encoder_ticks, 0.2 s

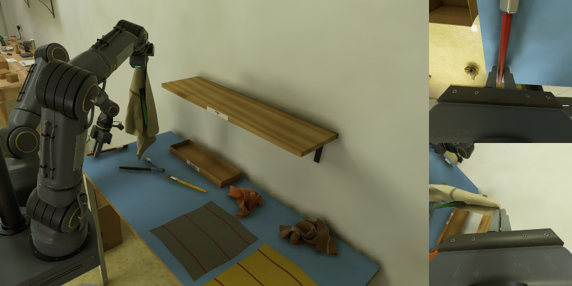R joints -31 9 9 85 -1 39 -107, 472 56 512, 57 68 -47, 30 36 88, 2. L joints 19 38 -2 99 -28 63 1, 364 352 21, -41 -1 -91, 0 -100 1, 14. Torso joints 522. Base. Camera -74 -911 784, 60 64 -48, 75 -66 6
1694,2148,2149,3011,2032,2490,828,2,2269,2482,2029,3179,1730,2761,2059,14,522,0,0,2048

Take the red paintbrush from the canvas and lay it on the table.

1700,2143,2150,3025,2039,2482,819,0,2271,2488,2027,3179,1728,2753,2060,0,522,0,0,2048
